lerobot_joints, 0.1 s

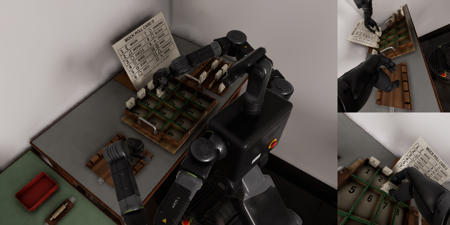R joints 99 20 -89 105 59 -81 77, 491 21 169, 1 0 -100, 98 20 1, 10, tips 15 35 124, 24 60 126, 6 60 125, -10 42 56, -22 42 51. L joints 103 113 -89 134 116 -68 -38, 256 348 164, 0 0 -100, -54 84 0, 30, tips 15 -25 124, 24 -70 125, 7 -69 125, -10 -41 66, -22 -39 60. Torso joints 253. Base. Camera -261 634 1150, 48 -42 -77, -66 -75 1
{"right_j1.pos": 99.0, "right_j2.pos": 20.0, "right_j3.pos": -89.3, "right_j4.pos": 105.3, "right_j5.pos": 58.6, "right_j6.pos": -80.9, "right_j7.pos": 76.5, "right_grip.pos": 11, "right_thumb_x.pos": 14.7, "right_thumb_y.pos": 34.7, "right_thumb_z.pos": 124.4, "right_index_x.pos": 24.0, "right_index_y.pos": 59.7, "right_index_z.pos": 125.6, "right_middle_x.pos": 5.8, "right_middle_y.pos": 60.2, "right_middle_z.pos": 125.5, "right_ring_x.pos": -9.8, "right_ring_y.pos": 42.3, "right_ring_z.pos": 55.9, "right_little_x.pos": -21.9, "right_little_y.pos": 42.0, "right_little_z.pos": 50.7, "left_j1.pos": 102.6, "left_j2.pos": 112.6, "left_j3.pos": -89.1, "left_j4.pos": 133.8, "left_j5.pos": 115.7, "left_j6.pos": -68.3, "left_j7.pos": -38.5, "left_grip.pos": 31, "left_thumb_x.pos": 14.8, "left_thumb_y.pos": -24.6, "left_thumb_z.pos": 124.2, "left_index_x.pos": 23.8, "left_index_y.pos": -69.6, "left_index_z.pos": 125.1, "left_middle_x.pos": 6.5, "left_middle_y.pos": -69.3, "left_middle_z.pos": 125.2, "left_ring_x.pos": -10.0, "left_ring_y.pos": -40.5, "left_ring_z.pos": 66.1, "left_little_x.pos": -21.6, "left_little_y.pos": -39.3, "left_little_z.pos": 59.6, "t1.pos": 253.0, "forward.pos": 0.0, "left.pos": 0.0, "turn_left.pos": 0.0}

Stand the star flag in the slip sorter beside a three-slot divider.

{"right_j1.pos": 98.0, "right_j2.pos": 10.3, "right_j3.pos": -89.3, "right_j4.pos": 99.1, "right_j5.pos": 56.4, "right_j6.pos": -82.7, "right_j7.pos": 79.7, "right_grip.pos": 0, "right_thumb_x.pos": 15.7, "right_thumb_y.pos": 45.5, "right_thumb_z.pos": 121.2, "right_index_x.pos": 22.9, "right_index_y.pos": 53.6, "right_index_z.pos": 123.5, "right_middle_x.pos": 5.5, "right_middle_y.pos": 55.1, "right_middle_z.pos": 123.3, "right_ring_x.pos": -9.9, "right_ring_y.pos": 42.5, "right_ring_z.pos": 55.8, "right_little_x.pos": -21.3, "right_little_y.pos": 41.2, "right_little_z.pos": 51.4, "left_j1.pos": 102.6, "left_j2.pos": 112.5, "left_j3.pos": -89.1, "left_j4.pos": 133.9, "left_j5.pos": 115.7, "left_j6.pos": -68.2, "left_j7.pos": -38.4, "left_grip.pos": 31, "left_thumb_x.pos": 14.9, "left_thumb_y.pos": -23.8, "left_thumb_z.pos": 124.3, "left_index_x.pos": 23.8, "left_index_y.pos": -69.7, "left_index_z.pos": 125.1, "left_middle_x.pos": 6.5, "left_middle_y.pos": -69.4, "left_middle_z.pos": 125.1, "left_ring_x.pos": -10.1, "left_ring_y.pos": -40.0, "left_ring_z.pos": 65.4, "left_little_x.pos": -21.4, "left_little_y.pos": -39.4, "left_little_z.pos": 59.7, "t1.pos": 253.0, "forward.pos": -0.1, "left.pos": -0.2, "turn_left.pos": 0.0}
